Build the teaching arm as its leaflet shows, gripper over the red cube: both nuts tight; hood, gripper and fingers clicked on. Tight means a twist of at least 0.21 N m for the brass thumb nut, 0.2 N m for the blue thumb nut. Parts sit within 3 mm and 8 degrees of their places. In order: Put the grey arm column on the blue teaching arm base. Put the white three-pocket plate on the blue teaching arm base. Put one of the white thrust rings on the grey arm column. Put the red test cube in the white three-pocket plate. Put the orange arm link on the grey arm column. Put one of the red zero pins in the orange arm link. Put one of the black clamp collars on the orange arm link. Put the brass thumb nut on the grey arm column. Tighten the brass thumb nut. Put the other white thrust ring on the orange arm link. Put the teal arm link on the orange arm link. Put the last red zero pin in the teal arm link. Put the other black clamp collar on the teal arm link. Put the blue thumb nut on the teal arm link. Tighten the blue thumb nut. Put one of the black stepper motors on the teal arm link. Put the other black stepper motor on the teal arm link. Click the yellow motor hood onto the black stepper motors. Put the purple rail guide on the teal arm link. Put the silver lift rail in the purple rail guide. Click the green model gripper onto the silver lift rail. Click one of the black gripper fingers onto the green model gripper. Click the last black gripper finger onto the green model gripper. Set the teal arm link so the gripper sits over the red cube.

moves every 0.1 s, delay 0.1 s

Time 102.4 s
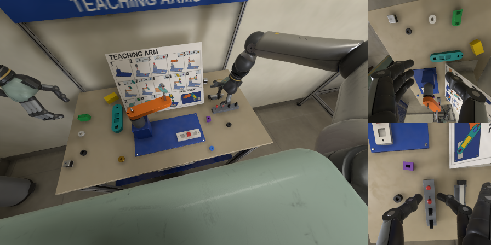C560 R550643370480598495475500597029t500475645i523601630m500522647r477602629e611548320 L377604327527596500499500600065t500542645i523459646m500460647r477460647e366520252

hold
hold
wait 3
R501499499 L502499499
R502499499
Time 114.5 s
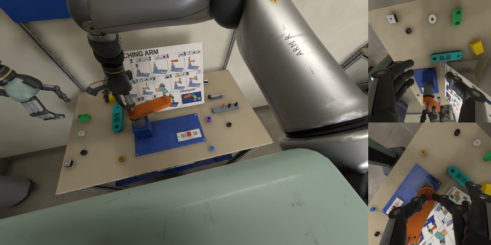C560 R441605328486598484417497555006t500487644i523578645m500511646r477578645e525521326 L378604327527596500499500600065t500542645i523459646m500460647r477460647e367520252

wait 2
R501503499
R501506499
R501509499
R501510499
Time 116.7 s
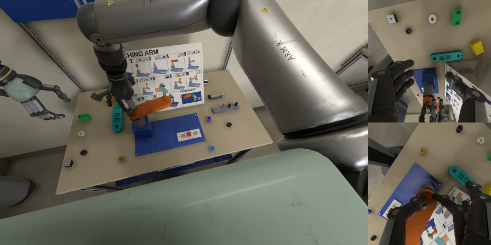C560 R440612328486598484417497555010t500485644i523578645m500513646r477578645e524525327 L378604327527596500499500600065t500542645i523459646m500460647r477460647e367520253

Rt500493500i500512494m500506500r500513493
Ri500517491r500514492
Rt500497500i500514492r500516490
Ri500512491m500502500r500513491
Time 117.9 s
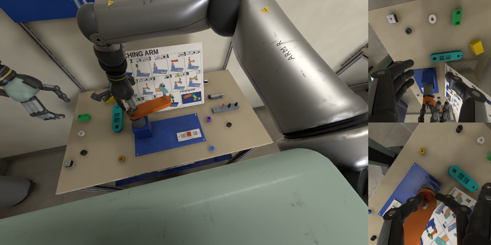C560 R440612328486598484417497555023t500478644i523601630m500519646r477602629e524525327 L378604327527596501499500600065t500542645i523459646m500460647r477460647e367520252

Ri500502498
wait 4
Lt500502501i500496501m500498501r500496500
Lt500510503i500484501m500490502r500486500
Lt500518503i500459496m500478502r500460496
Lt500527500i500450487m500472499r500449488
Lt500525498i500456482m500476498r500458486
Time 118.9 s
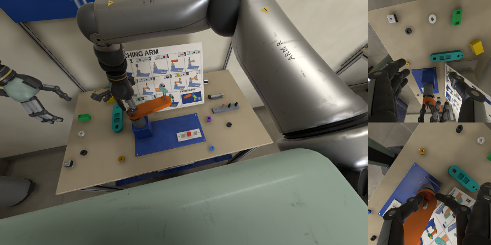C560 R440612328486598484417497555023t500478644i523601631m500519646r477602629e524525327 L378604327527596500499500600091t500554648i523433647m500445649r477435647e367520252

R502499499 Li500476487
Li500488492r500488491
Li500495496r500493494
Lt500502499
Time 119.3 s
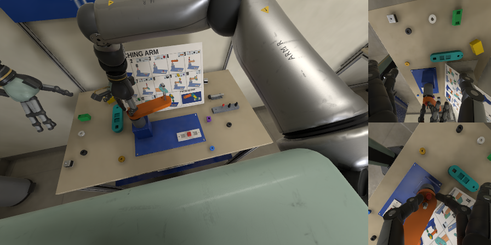C560 R441612328486598484417497555023t500478644i523601631m500519646r477602629e524525327 L378604327527596500499500600126t500574646i523399631m500426647r477401633e367520252

L501501498499499500500t500498500m500504500
L501504496498496500500t500494500i500499499m500507500
R502497499 L500510494497492501500t500491500m500510500
R502493499 L499515491495488502500t500490499m500510499
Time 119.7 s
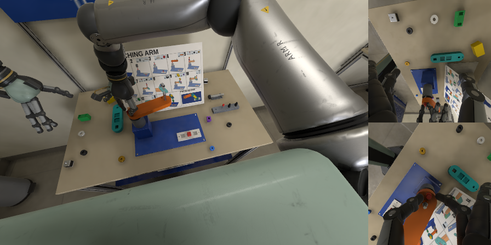C560 R441612328486598484417497555023t500478644i523601631m500519646r477602629e524525327 L378606326527596500495502600122t500571646i523398629m500431647r477398629e367521253

R504488500 L498519489492483502500t500491499m500510499
R507483502501498501500 L498523487490477504500t500492499m500510499
R513483502502494502500 L498526486488472505500t500493500m500511500
R521487501503489503500 L498527485487469506500t500494500m500511500
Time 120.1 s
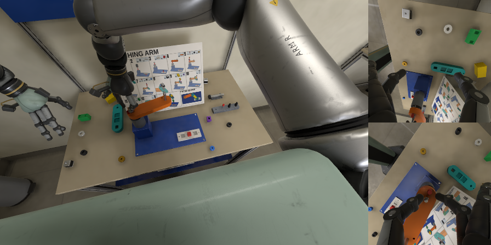C560 R442606329486598485415496553023t500478644i523601631m500519646r477602629e526522327 L377616321524597494465514593099t500560645i523398629m500444646r477398629e366525253

R526491500504483505500e528488505 L498529485487466508500t500493500m500512501
R529494500505478506500 L498528486487466509500t500492499m500512500
R533495499506474506500 L498527486487465509500t500492500m500512500e503511513
R534495500507472507500 L498527486488465510500t500491500m500512500e503510512
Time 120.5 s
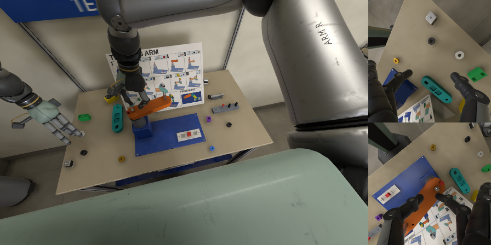C560 R453603329482598487405486527023t500478644i523601631m500519646r477602629e539517329 L375629315518597485423523560077t500553645i523398629m500458647r477398629e365531256

R534495500508469508500 L497527485489466511500t500491500m500505500
R534495499510467508500 L497527486490468511500t500491500m500505500
R535496499511467507500 L497526486492471511500t500491500m500504500
R534495500511467507500e539492494 L498523487494476510500t500491500
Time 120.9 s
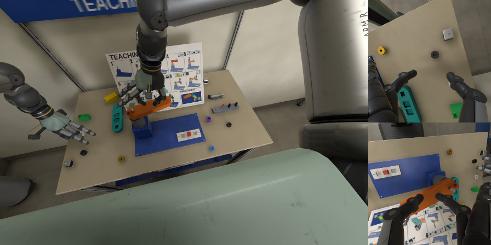C560 R468601330476597491406474477023t500478644i523601631m500519646r477602629e557513330 L373641309512596476402515511060t500544645i523398629m500466647r477398629e365537260

R533495499511466507500e539493492 L498521488495480508500t500490500
R533495499512466507500e539496491 L499518490496484507500t500494499i500501501m500510498r500501501
R534496500513467506500e539498489 L499513492497489505500t500499500i500499500m500501500r500499500
R535495500514467506500e540499487 L499509495498493503500t500498500m500499500
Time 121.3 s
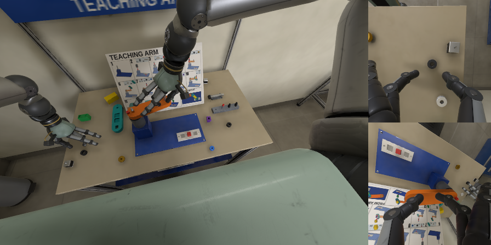C560 R482599330469595494433473431023t500478644i523601631m500519646r477602629e575511327 L372650304508595471402503482045t500535645i523398629m500473646r477398630e365542262

R535495499514468505500e540500485 L500505496499496502500t500498500
R533495499513471505500e538503484 Lt500497500
R531496499511475504500 Lr500499499
R528496500510479503500 Lm500499500
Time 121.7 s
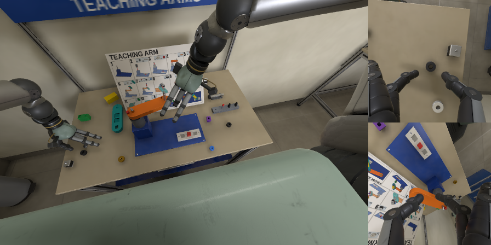C560 R496597331463593497474487404023t500478644i523601631m500519646r477602629e594511320 L371652303507595470403500477046t500534645i523399630m500470646r477399630e365544262

R525497500509483502500
R521497499507487501500
R516497499505490501500
R511498499503494501500
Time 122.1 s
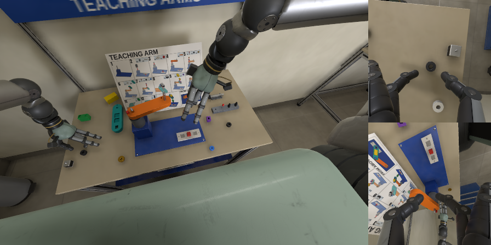C560 R506596331460592499498498400023t500478644i523601631m500519646r477602629e606514313 L371652303507595470403500477046t500533645i523399630m500469646r477399630e365544262

R507499499501497500500
R504499499
R501499499500499500500
hold
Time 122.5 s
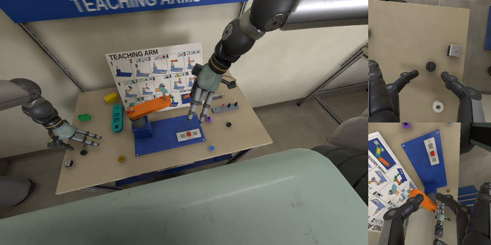C560 R508595331460591499502500400023t500478644i523601631m500519646r477602629e610515311 L371652304507595470403500477046t500533645i523399630m500469646r477399630e365544263

R501500499
L501499499
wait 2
L500503498
L500507497
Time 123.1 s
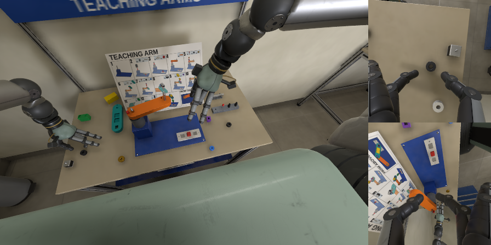C560 R508596331459591499503500400023t500478644i523601631m500519646r477602629e610515311 L371653303507595470403500477046t500533645i523399630m500469646r477399630e365544263

L500513495
L501517495
L501516494
L501512495
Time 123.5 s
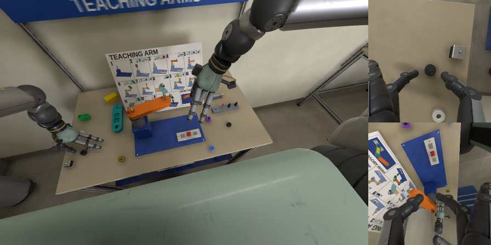C560 R508596331459591499503500400023t500478644i523601631m500519646r477602629e610515311 L371659302507595470403500477046t500533645i523399630m500469646r477399630e365547263

L501508496500499500500
L501506497
hold
L501500499
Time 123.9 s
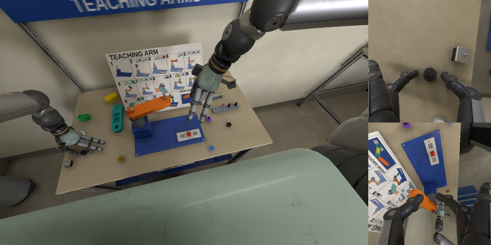C560 R508596331459591499503500400023t500478644i523601631m500519646r477602629e610515311 L371663301507595470403500476046t500533645i523399630m500469646r477399630e365549263

Lt500498500m500501500
Lt500495500m500505500
hold
Lt500495500
Lt500495500m500504500
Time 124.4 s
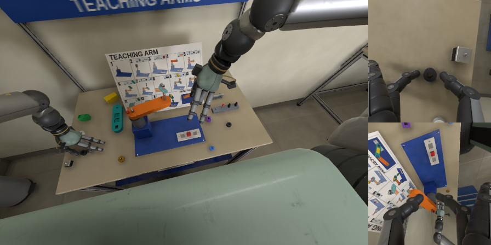C560 R508596331459591499503500400023t500478644i523601631m500519646r477602629e610515311 L371663301507595470403500476039t500530645i523399630m500473646r477399630e365549263

Lt500495500m500504500
Lt500495500m500504500
Lt500495500m500504500
Lt500495500m500504500
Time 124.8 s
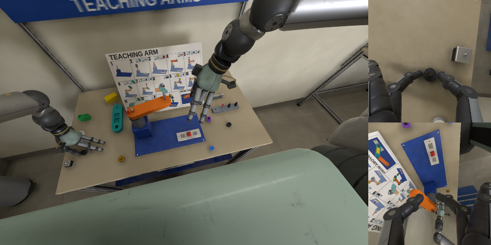C560 R508596331459591499503500400023t500478644i523601631m500519646r477602629e610515311 L371663301507595470403500476030t500525645i523399630m500477646r477399630e365549263

Lt500495500m500504500
Lt500495500m500504500
Lt500497499i500499499m500504499r500499499
Lt500491497i500501501m500513495r500501501
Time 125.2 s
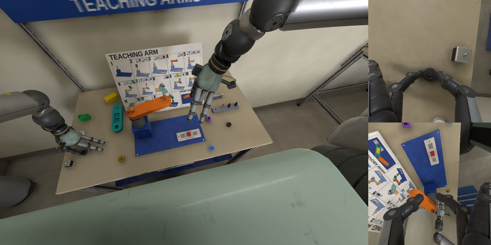C560 R508596331459591499503500400023t500478644i523601631m500519646r477602629e610515312 L371663301507595470403500476025t500522645i523399630m500480647r477399630e365549263

Lt500486494i500504504m500522491r500505504
L501499499t500484494i500507506m500523490r500507506
L501496499t500486495i500508506m500520492r500507506
L501491499t500492498m500512496r500506505
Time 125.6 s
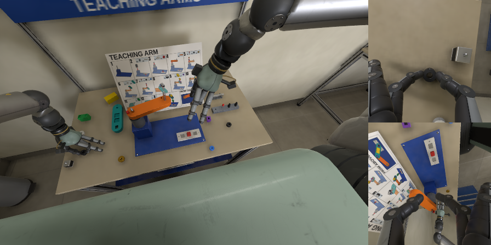C560 R508596331459591499503500400023t500478644i523601631m500519646r477602629e610515311 L371663300507595470403500476022t500521644i523404635m500481646r477404635e365549263

L500487499t500494498i500506504m500510497r500506504
L500485499i500507504r500504503
L501486499t500493498i500507504
L501489499i500506504r500503502e501493501
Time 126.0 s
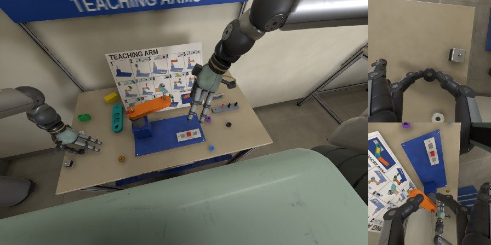C560 R508595331459591499503500400023t500478644i523601631m500519646r477602629e610515311 L371657301507595470403500476023t500521645i523412640m500481646r477410639e365547261

L501493499i500506503r500501501
hold
hold
Li500503501
L501499499
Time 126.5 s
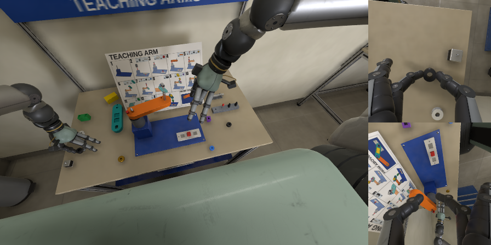C560 R508595331459591499503500400023t500478644i523601631m500519646r477602629e610515311 L371655300507595470403500476023t500521645i523419644m500481646r477412641e364545261

L505496501500501500500
L510491503500503500500
R501499499 L517485506501505500500
L524480508501507500500
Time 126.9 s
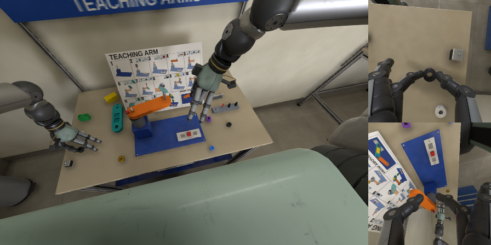C560 R508595331459591499503500400023t500478644i523601631m500519646r477602629e610515311 L374653302507595470402500479023t500521645i523421644m500481646r477412641e365544261

L532474511501509500500
L538469514501512500500
L542466515501515500500e516475521
L544464516501517500500e522467525
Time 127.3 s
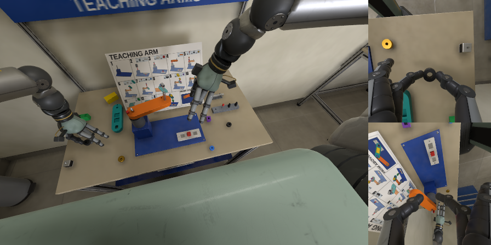C560 R508595331459591499503500400023t500478644i523601631m500519646r477602629e610515311 L388641307502596471400500495023t500521645i523421644m500481646r477412641e367539265

L545463516501519500500e527466527
L545464515500520500500e531466526
L545463516500520500500i500501501e537464526
L545463516500520500500t500492497m500512496e541463524
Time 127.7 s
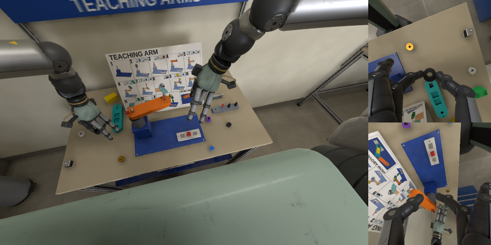C560 R508596331459591499503500400023t500478644i523601631m500519646r477602629e609515311 L407625315493596473403500525023t500521645i523421645m500481646r477412641e378524275

L544463516499520500500t500493498m500510497e543466521
L544463516499519500500e549465518
L543465515499518500500e549469514
L541466514499516501500e546476512
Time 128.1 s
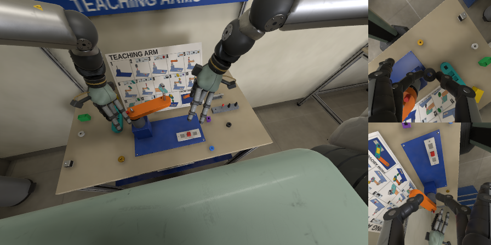C560 R508596331459591499503500400023t500478644i523601631m500519646r477602629e609515311 L426610322484596476415499552023t500521645i523422645m500481646r477412641e397507284

L538470514499514500500e547477508
L532477512498511500500e545481506
L525488509499508500500
L518498506500506500500
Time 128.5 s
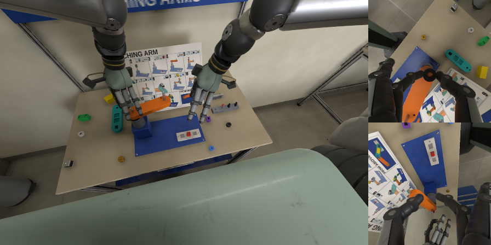C560 R508596331459591499503500400023t500478644i523601631m500519646r477602629e609515311 L442598329479595477426500568023t500521645i523422645m500481646r477412641e416497288

L508506503500504500500
L501510500500502500500
L499507498500501500500
hold
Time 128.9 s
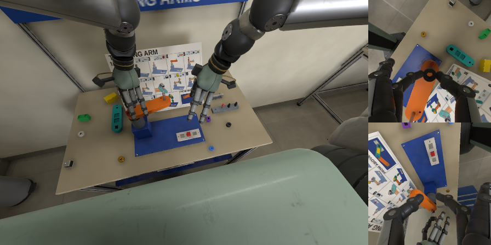C560 R508596331459591499503500400023t500478644i523601631m500519646r477602629e609515311 L445601330477595478430500572023t500521645i523422645m500481646r477412641e422498290

hold
hold
hold
hold
hold
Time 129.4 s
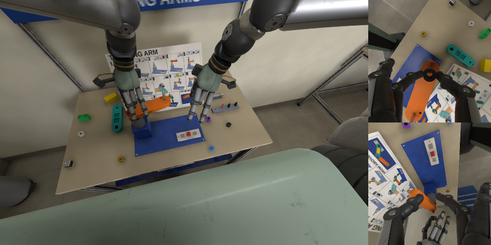C560 R508596331459591499503500400023t500478644i523601631m500519646r477602629e609515311 L445601330477595478430500572023t500521645i523422645m500481646r477412641e422498291

hold
hold
L498499499
hold
hold
L499500498
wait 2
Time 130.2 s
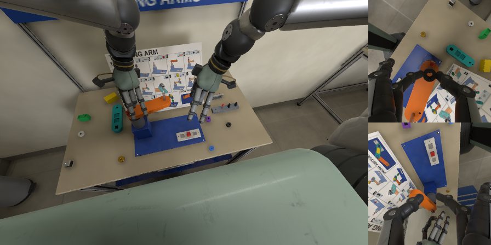C560 R508596331459591499503500400023t500478644i523601631m500519646r477602629e609515311 L445601330477595478430500572023t500521645i523422645m500481646r477412641e422498290

L499503499499500500500
L499508499
L499511500
L499511499
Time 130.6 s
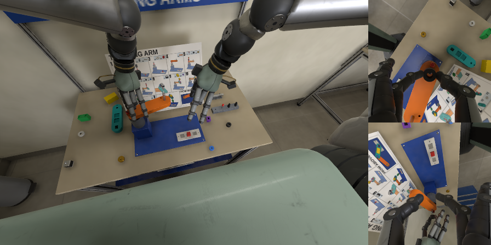C560 R508596331459591499503500400023t500478644i523601631m500519646r477602629e609515311 L445604330477595477430501572023t500521645i523422645m500481646r477412641e422500292

L499510499
L499507498
L499503498
hold
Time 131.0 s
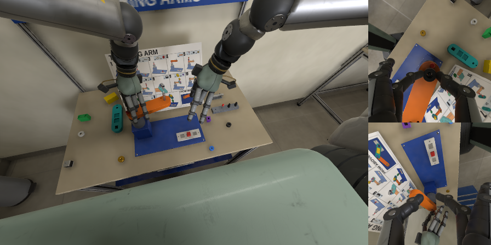C560 R508596331459591499503500400023t500478644i523601631m500519646r477602629e609515311 L445608330477595477430501572023t500521645i523422645m500481646r477412641e422502293

L499500499
hold
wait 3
L500501499
L500503499
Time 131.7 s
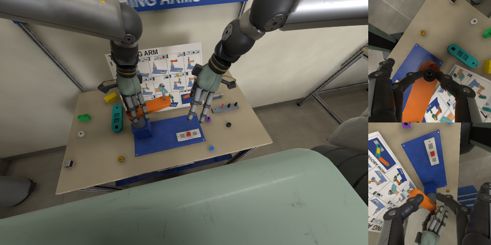C560 R508596331459591499503500400023t500478644i523601631m500519646r477602629e609515311 L445608330477595477430501572023t500521645i523422645m500481646r477412641e421502293

L500504499
L499504498
L498504498t500492497m500513495
L498502498t500490497m500516495
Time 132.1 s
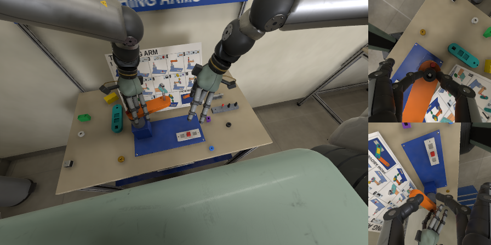C560 R508596331459591499503500400023t500478644i523601631m500519646r477602629e609515311 L445610330477595477430501572023t500521645i523422645m500481646r477412641e421503294

Lt500493498m500511497
hold
hold
L499501499m500511496
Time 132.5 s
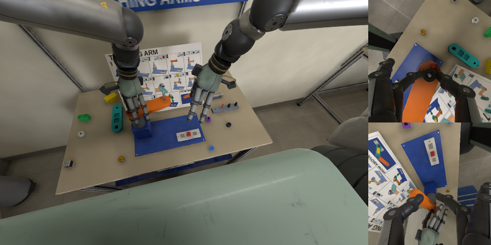C560 R508596331459591499503500400023t500478644i523601631m500519646r477602629e609515311 L445610330477595477430501572023t500521645i523422645m500481646r477412641e421504294

L499503498
L499503498
L499503498
hold
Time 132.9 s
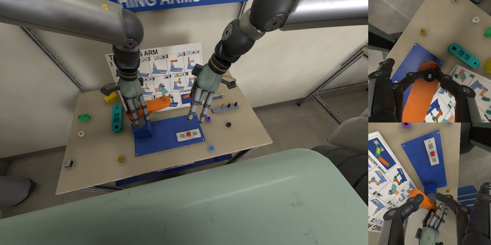C560 R508596331459591499503500400023t500478644i523601631m500519646r477602629e609515311 L445611330477595477430501572023t500521645i523422645m500481646r477412641e421504295

hold
Lt500492497m500513495
Lt500493498m500511496
hold
hold
